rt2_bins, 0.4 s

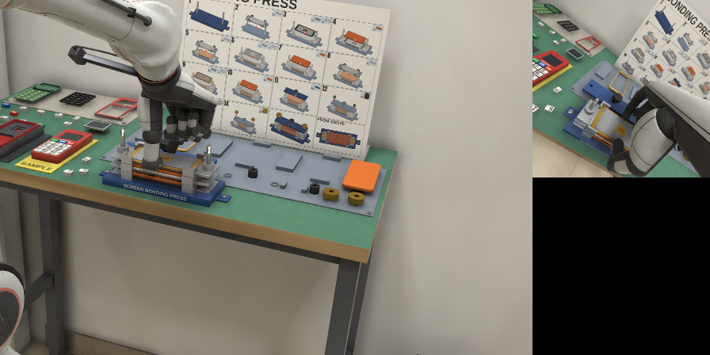R 553 -8 46, 1 1 -100, 100 4 1, 27, tips 23 33 156, 23 100 158, 9 63 90, -14 61 80, -31 59 73. Base. Camera -388 -464 523, 87 25 -43, 32 -94 9

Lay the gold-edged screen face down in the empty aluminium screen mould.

0 128 128 128 128 128 128 189 129 120 133 127 135 133 128 127 138 128 126 136 128 126 135 128 128 128
